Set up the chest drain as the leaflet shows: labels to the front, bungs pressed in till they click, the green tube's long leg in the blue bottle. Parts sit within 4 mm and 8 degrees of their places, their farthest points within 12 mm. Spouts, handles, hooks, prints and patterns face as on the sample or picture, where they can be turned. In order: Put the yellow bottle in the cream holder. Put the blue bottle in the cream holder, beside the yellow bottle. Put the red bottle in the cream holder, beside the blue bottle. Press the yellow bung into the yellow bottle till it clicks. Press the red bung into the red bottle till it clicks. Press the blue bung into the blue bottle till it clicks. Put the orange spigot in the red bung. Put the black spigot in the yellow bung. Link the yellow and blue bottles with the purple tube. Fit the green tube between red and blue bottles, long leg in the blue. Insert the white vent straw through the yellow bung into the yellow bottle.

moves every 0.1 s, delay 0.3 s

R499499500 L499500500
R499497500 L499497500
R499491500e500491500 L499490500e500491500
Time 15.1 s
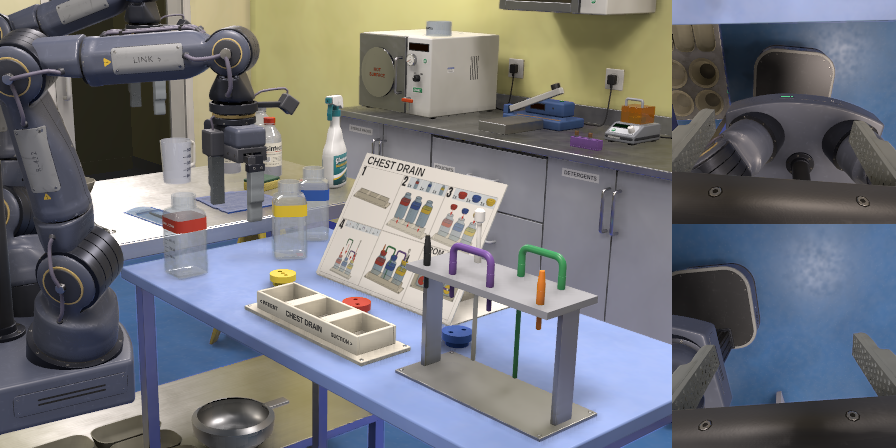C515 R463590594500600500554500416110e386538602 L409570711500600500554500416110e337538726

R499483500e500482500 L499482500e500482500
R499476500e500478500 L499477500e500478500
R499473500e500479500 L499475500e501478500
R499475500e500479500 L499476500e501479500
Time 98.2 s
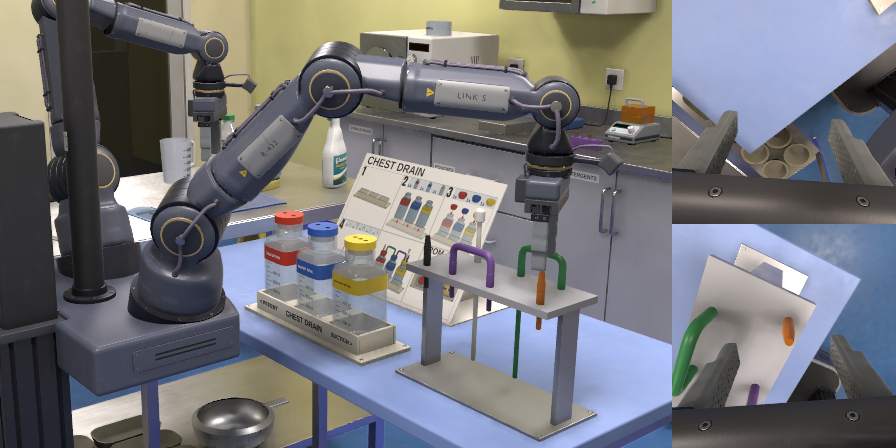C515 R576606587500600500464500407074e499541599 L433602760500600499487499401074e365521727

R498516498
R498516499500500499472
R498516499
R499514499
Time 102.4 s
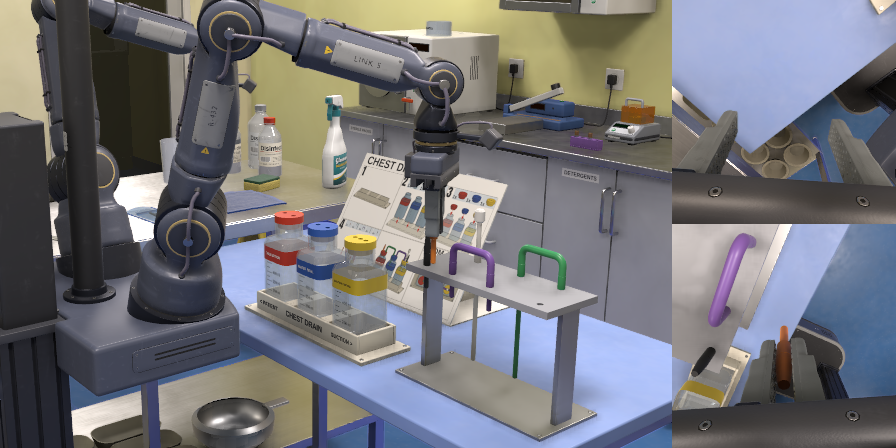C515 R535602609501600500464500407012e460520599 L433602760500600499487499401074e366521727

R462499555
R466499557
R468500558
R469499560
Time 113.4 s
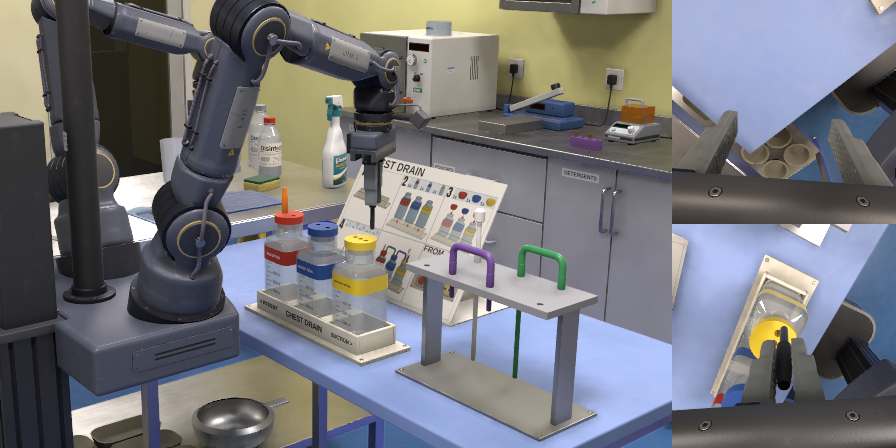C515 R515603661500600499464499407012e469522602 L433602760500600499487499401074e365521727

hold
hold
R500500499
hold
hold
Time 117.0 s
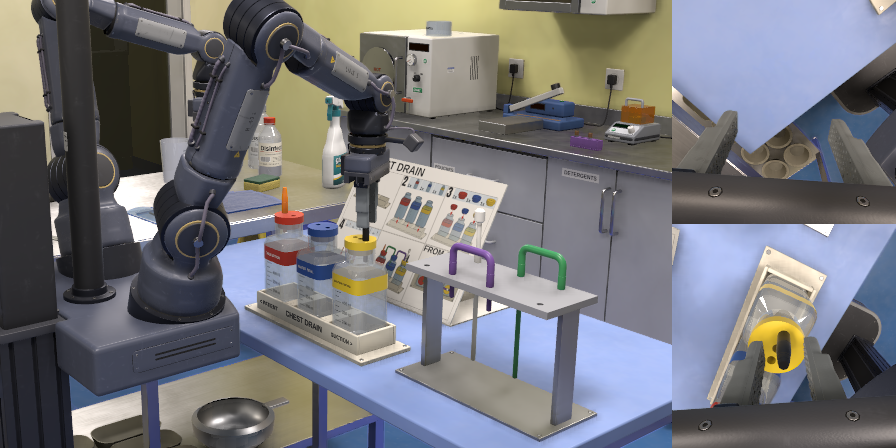C515 R514613663500600500464500407032e472523603 L433602760500600499487499401074e365521727

R536485455500516500500
R536493454500516500500
R536502454500516500500
R535514457499515499500
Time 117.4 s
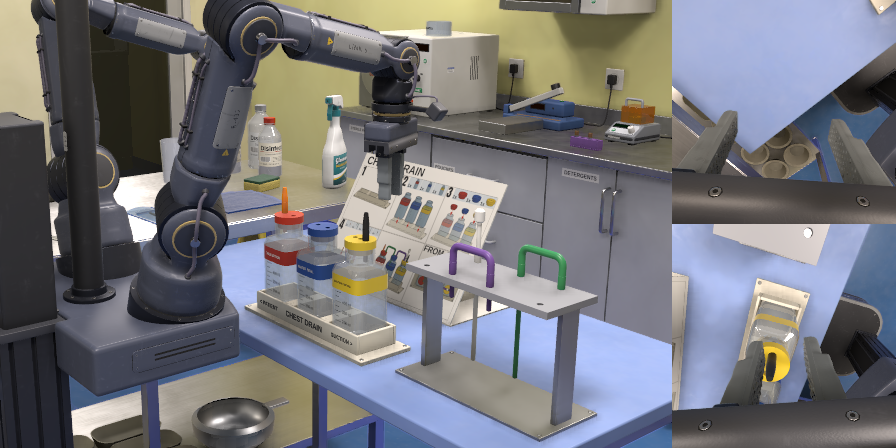C515 R525597649500600500448500415032e466521600 L433602760500600499487499401074e366521727

R532525460499514499500
R523535470500510500500
R513542482500506500500
R504539493
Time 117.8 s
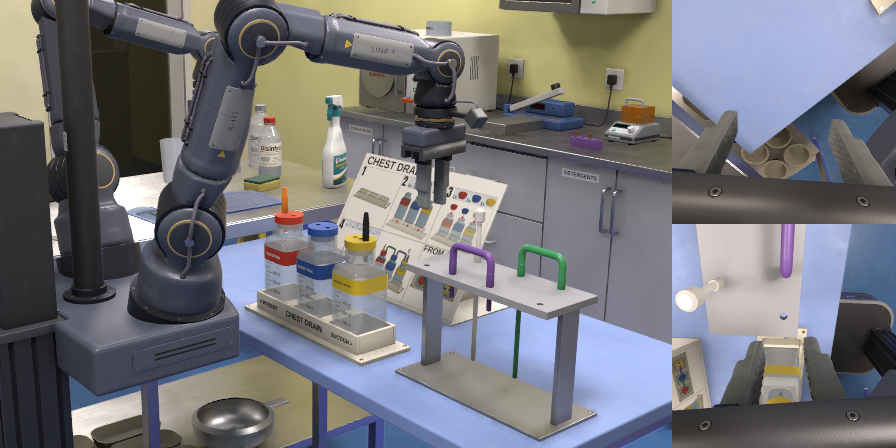C515 R541598629500600500429500430032e470523600 L433602760500600499487499401074e366521727

R500531498
R499519499e507504497
hold
R499500500
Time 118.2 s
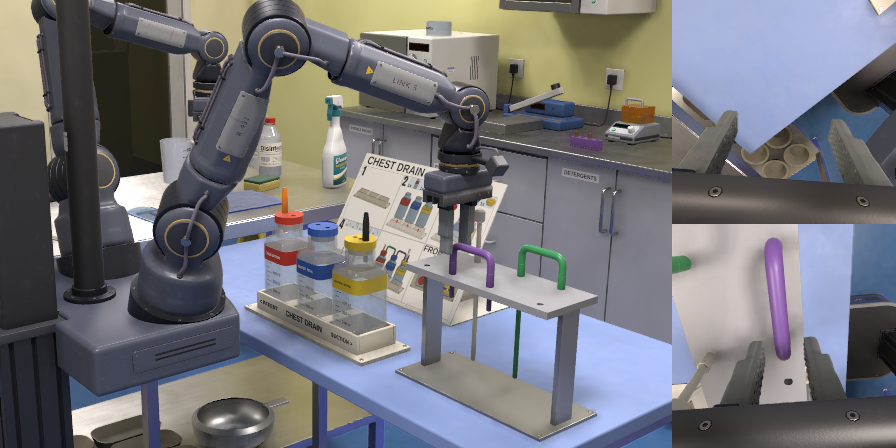C515 R548614620499600500422499437032e478526600 L433602760500600499487499401074e365521727

hold
hold
hold
hold
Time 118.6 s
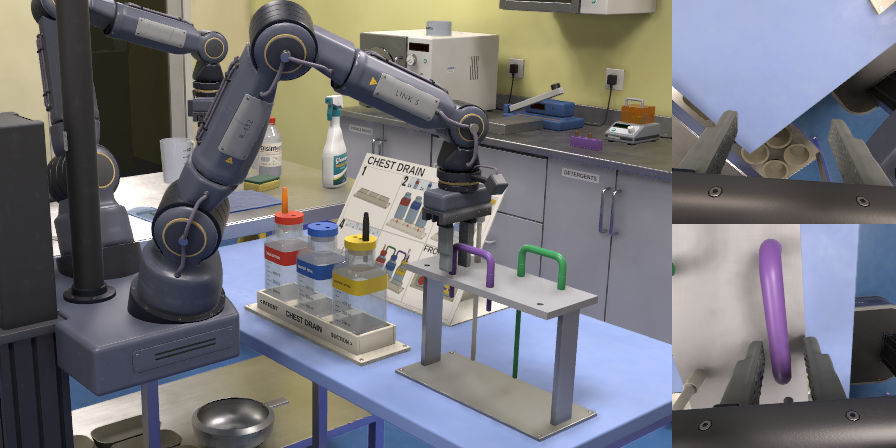C515 R548619620500600500422500437032e480527600 L433602760500600499487499401074e365521727

R498499500
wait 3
R499499500500500500475
hold
R499499501
hold
R499499500
hold
hold
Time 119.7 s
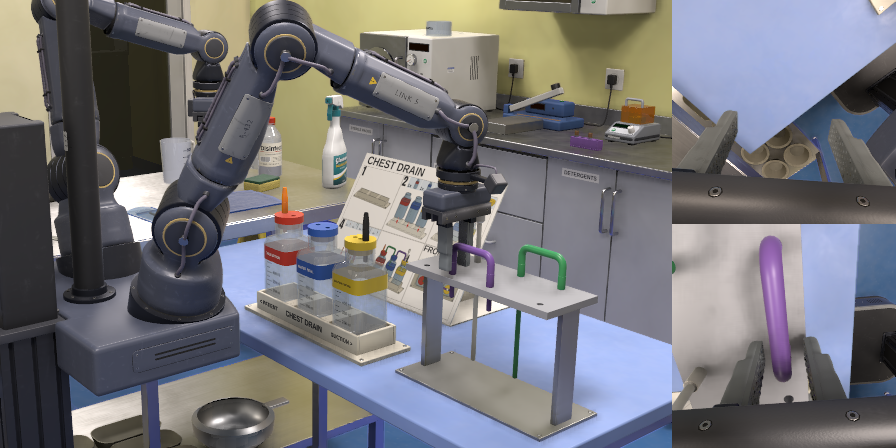C515 R548619621500600500422500437026e480527600 L433602760500600499487499401074e365521727

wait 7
R499493499
R499481499
R499471500
R499467500
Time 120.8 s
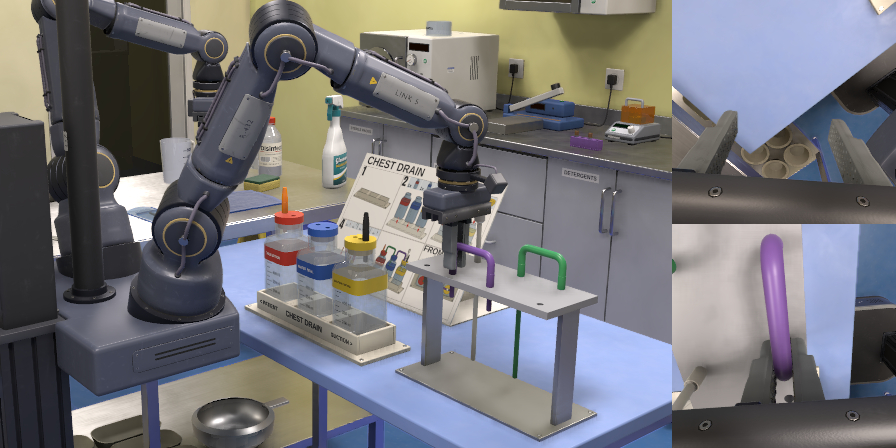C515 R548619621500600500422500437011e480527600 L433602760500600499487499401074e365521727

R499473500
R498487500
hold
hold
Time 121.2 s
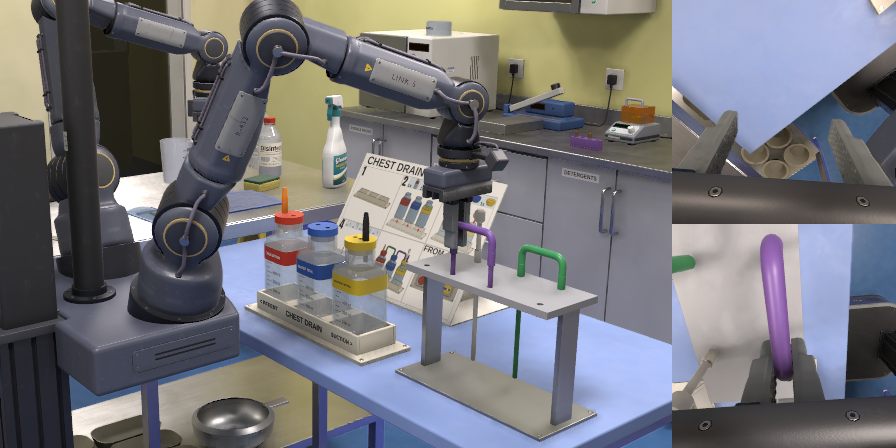C515 R548610621500600500422500437011e477526600 L433602760500600499487499401074e365521727

hold
R491492509
R482485520
R474479530
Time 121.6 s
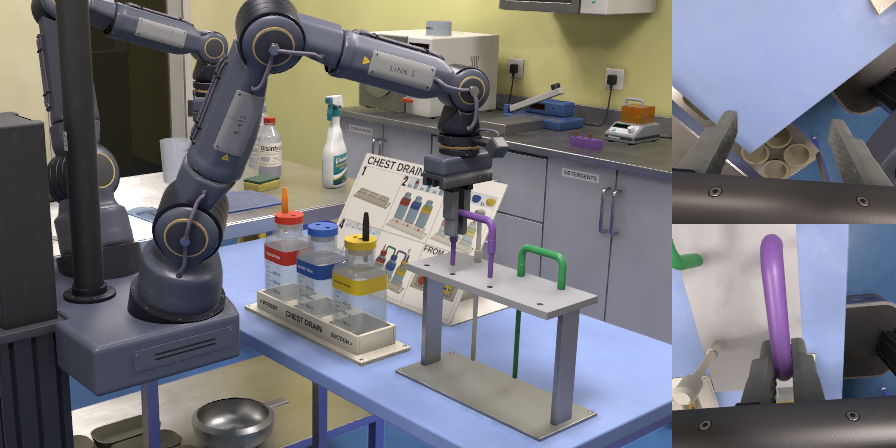C515 R548605621500600500422500437011e476525600 L433602760500600499487499401074e365521727

R468476536
R465475540
R464476542
R463477542
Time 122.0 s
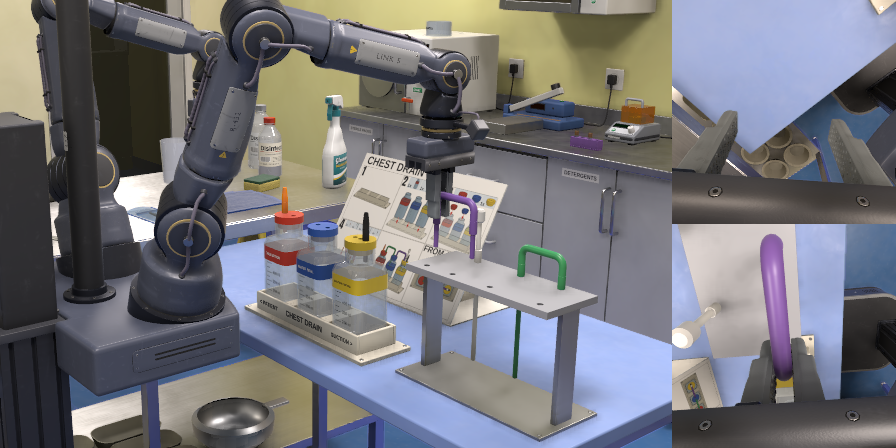C515 R540599631500600500422500437011e471523600 L433602760500600499487499401074e365521727

R462480543
R462483543
R462486544
R461491545
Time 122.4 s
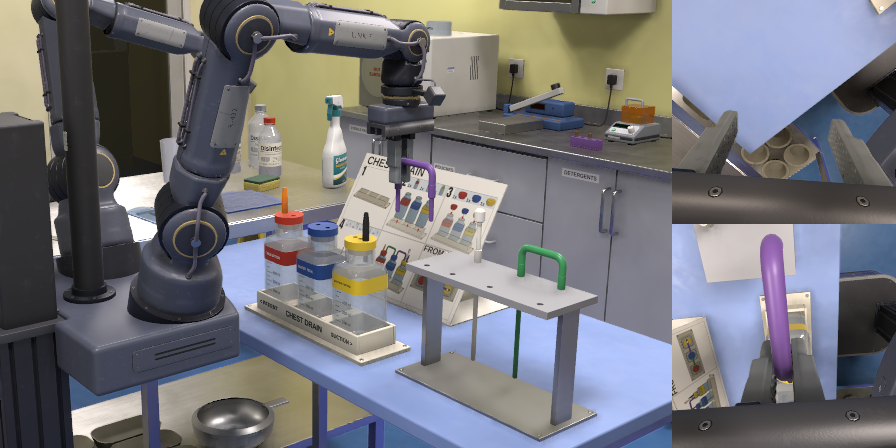C515 R525589649500600499422500437011e465521600 L433602760500600499487499401074e366521727

R461497544
R463509543
R467522538e521505516
R477535526
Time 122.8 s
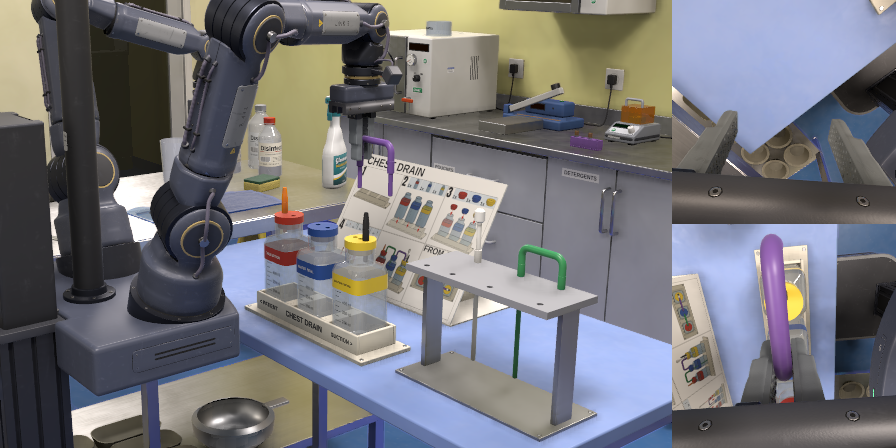C515 R509584669500600499422500437011e467521602 L433602760500600499487499401074e366521727

R487543514
R495537504
R498527500
R499514499
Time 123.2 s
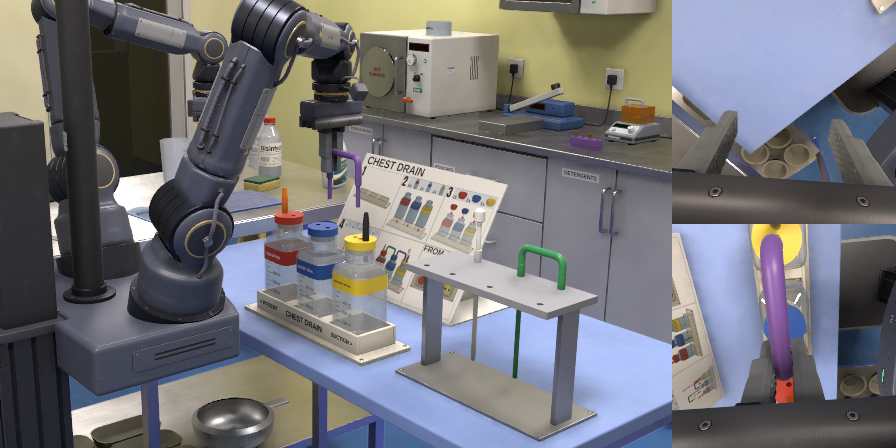C515 R498593683500600499422499437011e475523609 L433602760500600499487499401074e365521727

R500504499
R500500499
hold
hold
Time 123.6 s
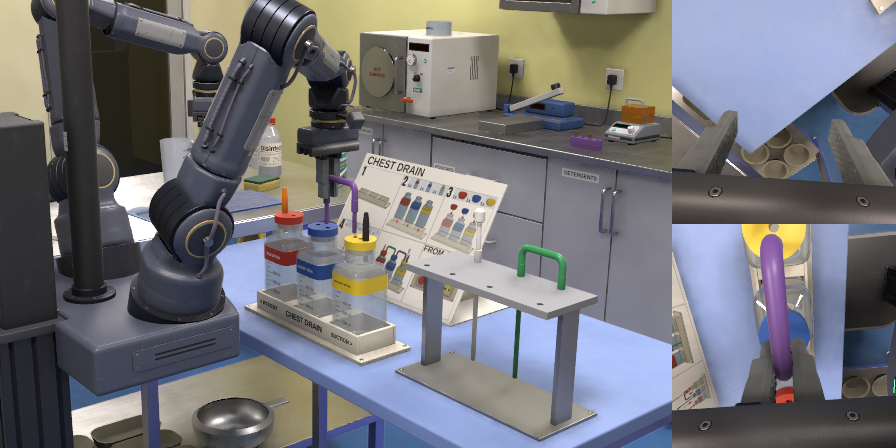C515 R496606684500600500422500437011e478524611 L433602760500600499487499401074e365521727

hold
hold
R500499498
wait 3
R500501499
R500503499
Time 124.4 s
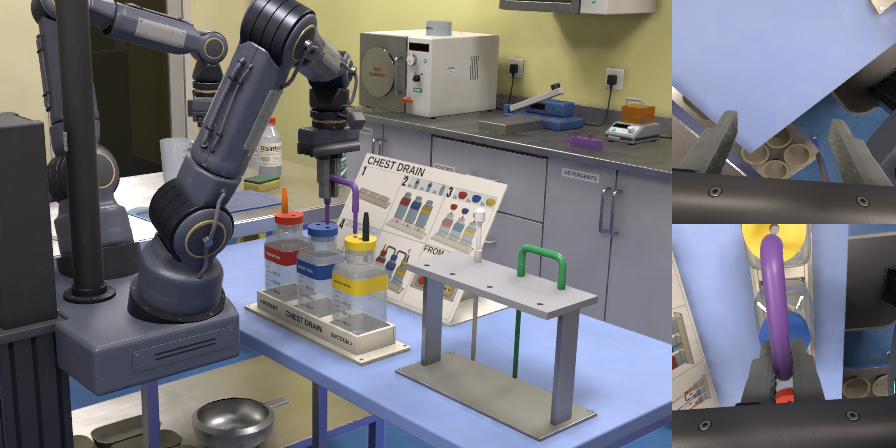C515 R497606684500600500422500437011e478524611 L433602760500600499487499401074e365521727

R500505499
R500505499
R500505499
R499505499
R499507499
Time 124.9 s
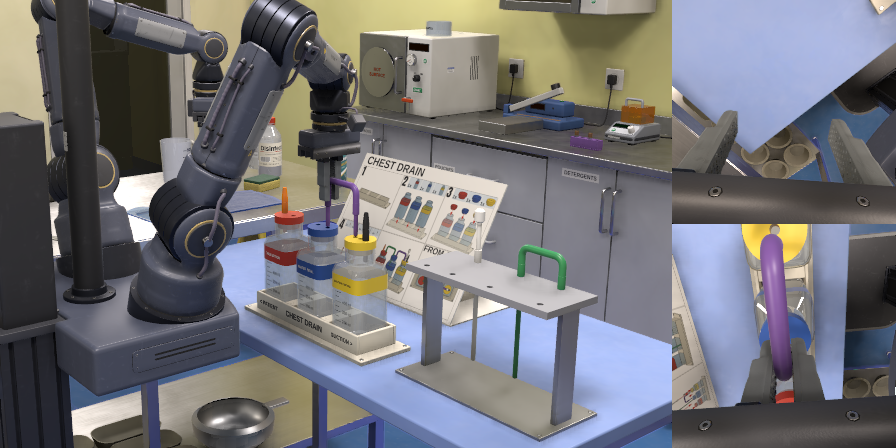C515 R497607684500600500422500437011e479524612 L433602760500600499487499401074e365521727

R500508499
R500505499
R499504498
R499505498
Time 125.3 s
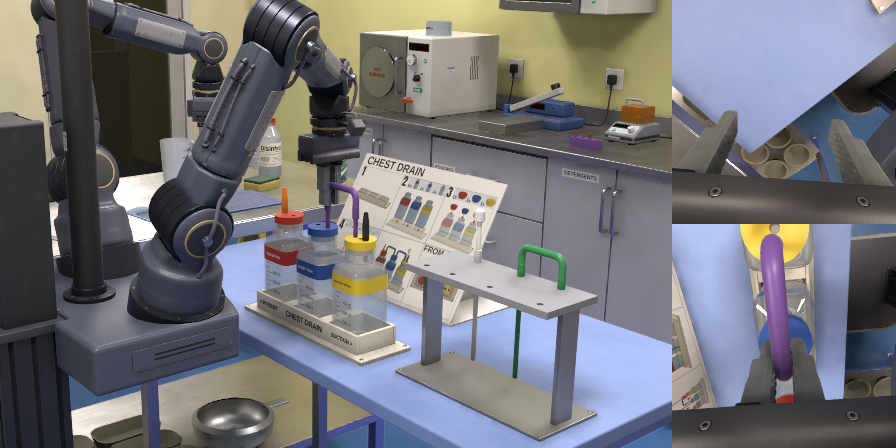C515 R497609684500600499422500437011e480525612 L433602760500600499487499401074e365521727

R499505499501500500500
R500505499
R500505499501500501500
R500505499
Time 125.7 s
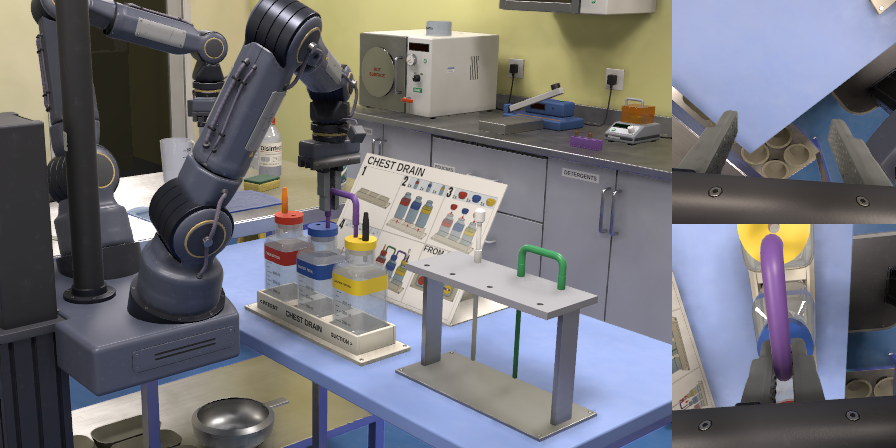C515 R497612684500600500422500437011e480525613 L433602760500600499487499401074e365521727

R499505499501500501500
R499505499
R499506499501500500500
R500506499501500500500
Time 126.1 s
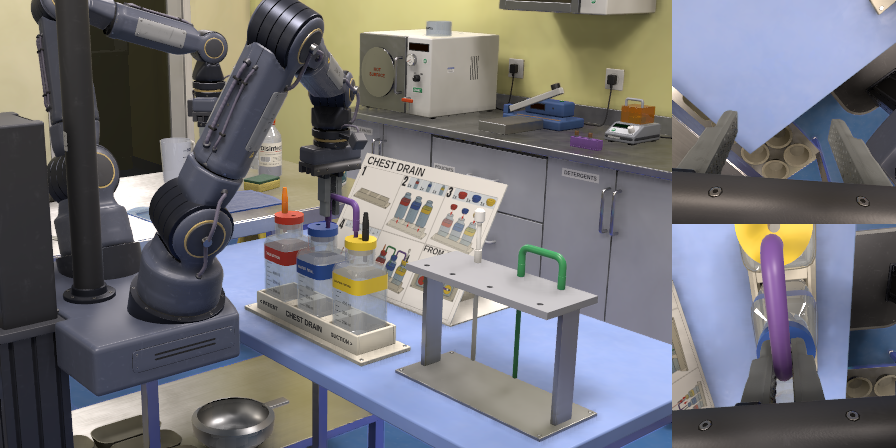C515 R497614684499600501422500437011e481525613 L433602760500600499487499401074e365521727

R500505499501500501500
R499505499
R500507499
R500506498
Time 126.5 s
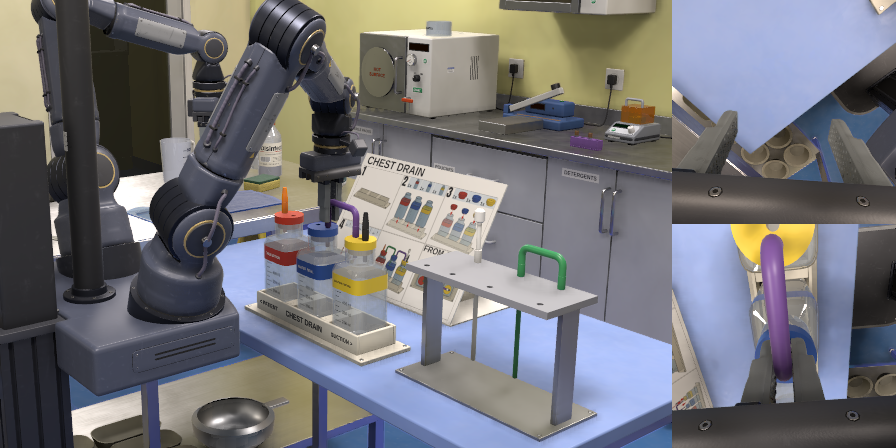C515 R497617684498600502422500437011e482525613 L433602760500600499487499401074e365521727

R500504498500500499500
R500502498499500499500
R500501498498500499500
hold
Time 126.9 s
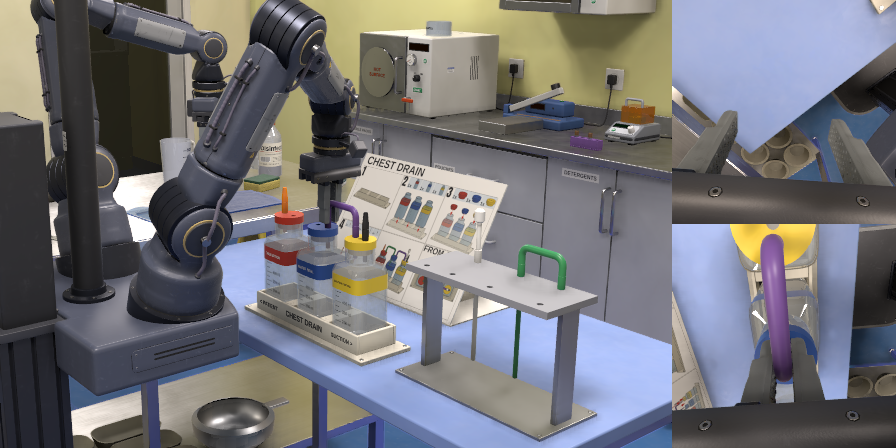C515 R497617684498600503422500437011e482526613 L433602760500600499487499401074e366521727

hold
R499499499500500500500
hold
hold
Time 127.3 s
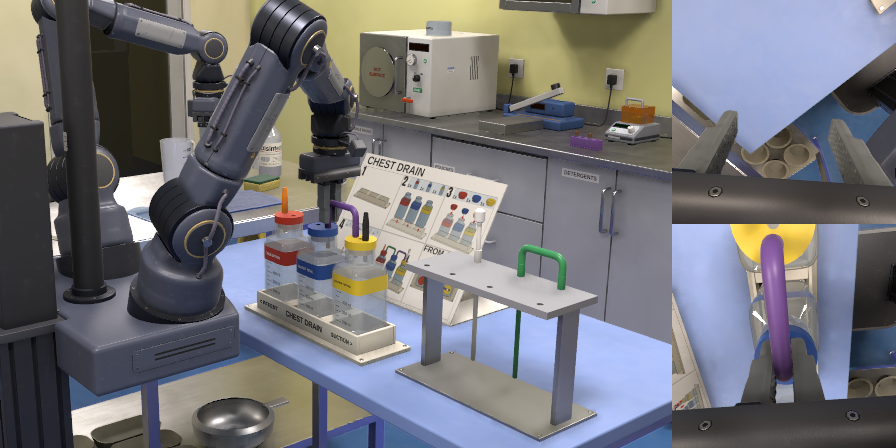C515 R497617684499600501422500437011e482526614 L433602760500600499487499401074e366521727

hold
R500499499500500500521
hold
hold
R499500499
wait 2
R499498499
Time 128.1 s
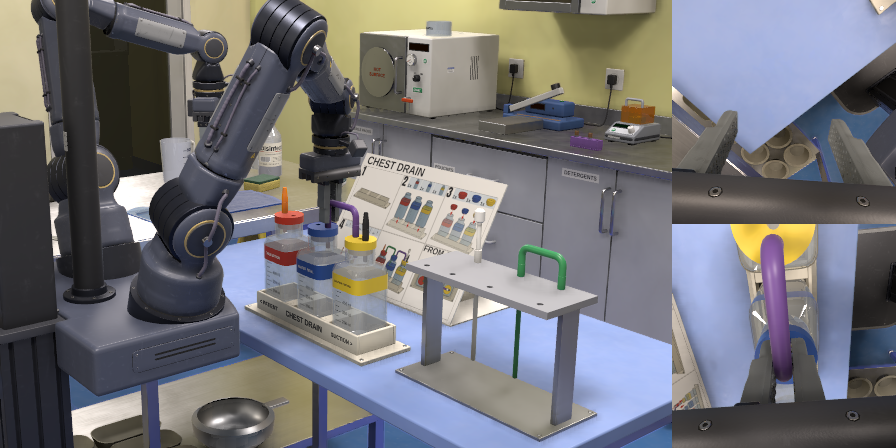C515 R497617684498600501422500437018e482526614 L433602760500600499487499401074e365521727

R500486499500500499500
R501471498
R508459491499500499500
R519454483498500498500
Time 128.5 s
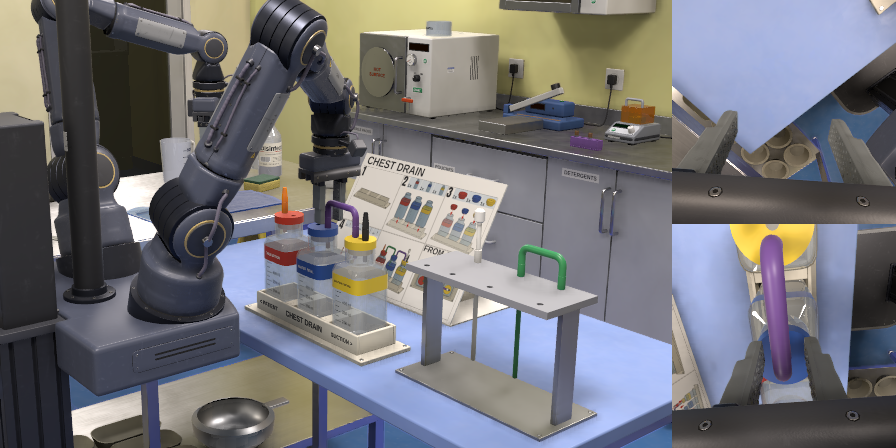C515 R497617684498600501422499437032e482526614 L433602760500600499487499401074e365521727

R532460473497500498500
R542472465496500497500
R546482461495500496500
R549485459495500496500
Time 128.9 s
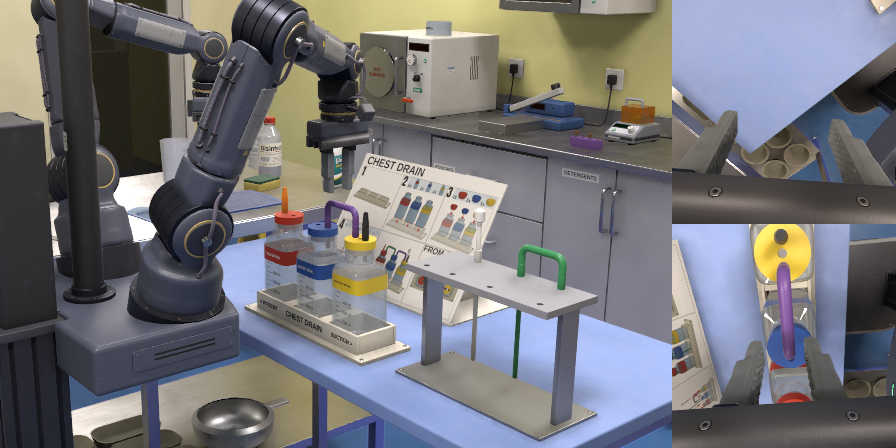C515 R503599679501600500422501437032e476523609 L433602760500600499487499401074e365521727

R549488459496500496500
R550490458496500496500
R548493459495500496500
R549496458495500496500
